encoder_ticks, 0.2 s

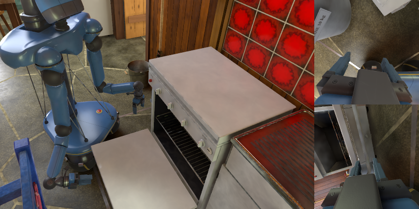R joints 77 3 64 65 -104 -30, 327 -417 257, 78 56 -28, -22 -17 -96, 38. L joints 3 -5 116 0 -111 -15, 393 232 325, 0 0 -100, -21 -98 0, 94. Torso joints 172. Camera 923 -1061 1564, -21 73 -65, 95 31 4
2929,2084,2778,2793,863,1711,38,2081,1988,3366,2047,790,1876,94,172

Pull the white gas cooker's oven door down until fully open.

done
